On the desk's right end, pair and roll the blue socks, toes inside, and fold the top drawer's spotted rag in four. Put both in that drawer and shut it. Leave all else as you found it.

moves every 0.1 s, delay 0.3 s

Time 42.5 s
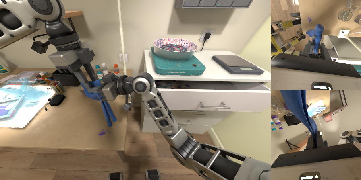C544 R455562317406529518476483404007e546596272 L456553317513599498520500598044e392523281

R501504498518494498500e501504491 L477510504504541503507e492498491
R502506496530491497500e516503497 L480514503504545503500e493501492
R503510495541488496500 L480514504504546502507e494505493
R504511494546487496500 L481515505504546502500
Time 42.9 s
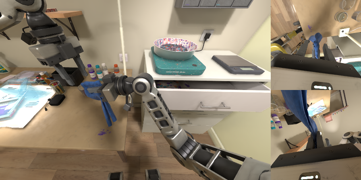C544 R455563316406528518480497402007e546597270 L444554319509600496562498579057e388522276

R504512492548487495500 L482515504504546502506
R505512491550488495500 L486519503505546501500
R505513491551489496500 L490526503506546499507
R505514490550489496500 L497534502508545496500
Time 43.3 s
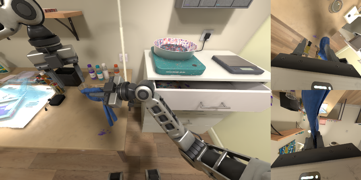C544 R456567314404522518496552414007e560597272 L437560320504600497596497529070e385525273

R505514490550490496500e534485510 L504540500508545494507e489515483
R506515489551491496500e533482512 L510545498509544491500
R507516489551492495500e529480513 L514548497509543489507
R506517489551492494500e525479514 L514550496509543489500
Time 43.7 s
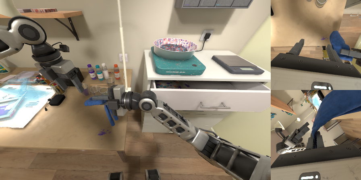C544 R458573310402515516511596475007e575592275 L434573321508600504592494461084e381532266

R506518488551492494500e520479514 L515550496508542489506
R507518488551493494500e517482511 L514548495508541489500
R507518488550493493500 L513544495508538490503
R507519487550493493500 L510534496507530492500
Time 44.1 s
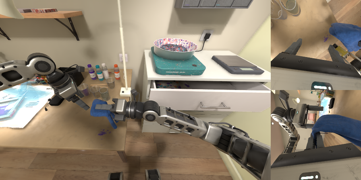C544 R461582304401511513516579559007e586584281 L440597320530595505540492409097e379541261

R507520487550493494500 L507524497505521494500
R507520487549494494500 L503512498502511497500
R507519488547494494500
R507519488545494495500
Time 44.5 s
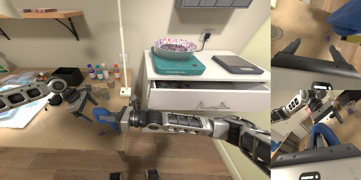C544 R464589299401510511514524596007e591580282 L445612318541591498497499400100e381548262

R506519490543495495500
R505523495540495495500
R505526503537495496500
R504528511529496497500
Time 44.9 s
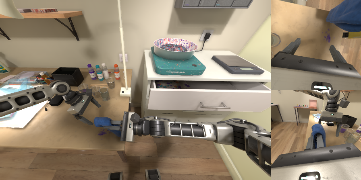C544 R468598294401510510504454589007e593581278 L445613318543590496491500400100e381548262

R503527517522498498500
R502525520517499498500
R502522521515499498500
R502519521513498499500
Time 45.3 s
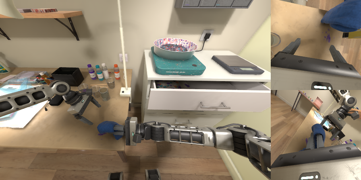C544 R470611297401510509496415553007e591584276 L445613318542590496491500400100e381548262

R502518521512499499500
R502516522511499499500
R502515521510499499500
R502513520509499499500
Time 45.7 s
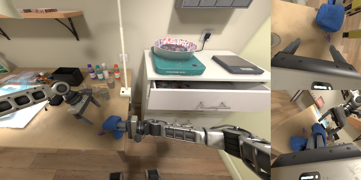C544 R470619305401510508493407536007e587587276 L445613318542590496491500400100e381548262

R502511516508500499500
R501506510505500499500
hold
hold
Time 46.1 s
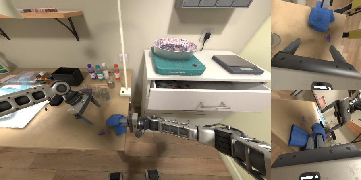C544 R471625315401510509492402520007e582588278 L445613318542590496491500400100e381548262

hold
hold
hold
hold
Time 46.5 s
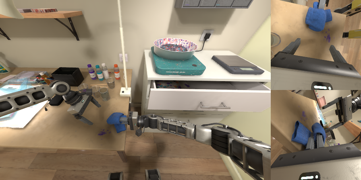C544 R471626316401510509491402519007e581588278 L445613318542590496491500400100e381548262

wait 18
R500500499509499499500
R500500499519498498500
R500500498531497497500
R500500497540496496500
R499500497545495496500
R499500496548495496500
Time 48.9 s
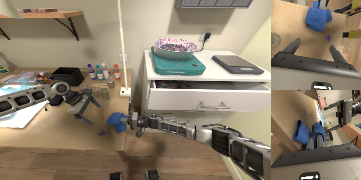C544 R471626316401511509489401499007e581589276 L445613318542590496491500400100e381548262

R500500496549495495500e498506489
R500500497548495495500e498505491
R500500497547495496500
R499500496544495496500
